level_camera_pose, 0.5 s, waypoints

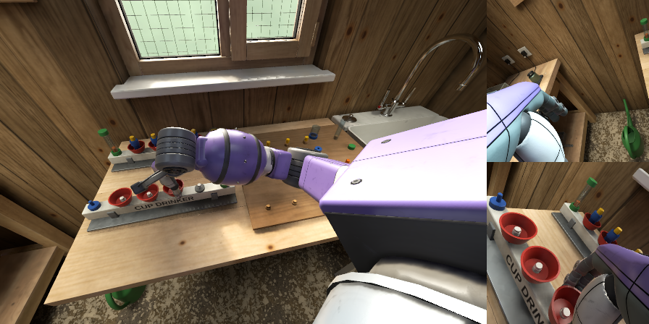R -203 400 306, 1 100 0, -69 0 72, 41, tips 16 17 125, 24 72 125, 7 74 125, -10 43 56. L -477 134 -107, 0 100 0, 69 0 -72, 96, tips 15 12 123, 21 -106 124, 4 -106 125, -13 -107 122. Base. Head -44 44. Camera 474, 0 70 72, 100 0 0
R449600326501600500431500572041t500500500i500500500m500500500r500500500 L381533223500600500569500428096t500500500i500500500m500500500r500500500 B500500500 E500500

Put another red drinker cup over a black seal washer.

R449601326501600500431500573024t500505500i500498500m500498500 L381534223
